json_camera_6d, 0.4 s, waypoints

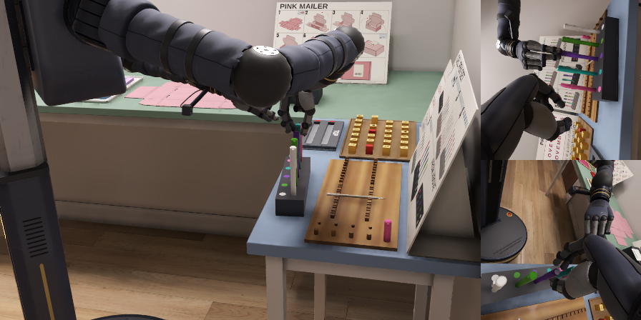R 124 -70 1307, 1 92 39, -71 -27 65, 20, tips 14 30 125, 24 64 125, 6 64 125, -10 41 64, -21 39 59. L 74 -106 1469, 79 54 28, -34 2 94, 9, tips 15 -30 124, 16 -64 125, 6 -44 74, -10 -41 66, -22 -39 59. Base. Camera 615, -5 -92 -39
{"right": {"position": [0.124, -0.070, 1.307], "rotation": [-0.705, 0.283, -0.651, -0.710, -0.266, 0.652], "gripper": 0.020, "thumb": [0.014, 0.030, 0.125], "index": [0.024, 0.064, 0.125], "middle": [0.006, 0.064, 0.125], "ring": [-0.010, 0.041, 0.064], "little": [-0.021, 0.039, 0.059]}, "left": {"position": [0.074, -0.106, 1.469], "rotation": [-0.504, 0.841, -0.198, -0.343, 0.016, 0.939], "gripper": 0.009, "thumb": [0.015, -0.030, 0.124], "index": [0.016, -0.064, 0.125], "middle": [0.006, -0.044, 0.074], "ring": [-0.010, -0.041, 0.066], "little": [-0.022, -0.039, 0.059]}, "base": [0.000, 0.000, 0.000]}

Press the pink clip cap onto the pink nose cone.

{"right": {"position": [0.162, -0.064, 1.241], "rotation": [-0.979, 0.105, -0.176, -0.203, -0.391, 0.898], "gripper": 0.020, "thumb": [0.015, 0.030, 0.125], "index": [0.024, 0.064, 0.125], "middle": [0.006, 0.065, 0.125], "ring": [-0.010, 0.040, 0.066], "little": [-0.021, 0.039, 0.059]}, "left": {"position": [0.073, -0.106, 1.469], "rotation": [-0.503, 0.842, -0.197, -0.343, 0.015, 0.939], "gripper": 0.009, "thumb": [0.016, -0.030, 0.124], "index": [0.015, -0.063, 0.125], "middle": [0.006, -0.043, 0.073], "ring": [-0.010, -0.041, 0.066], "little": [-0.021, -0.040, 0.058]}, "base": [0.000, 0.000, 0.000]}
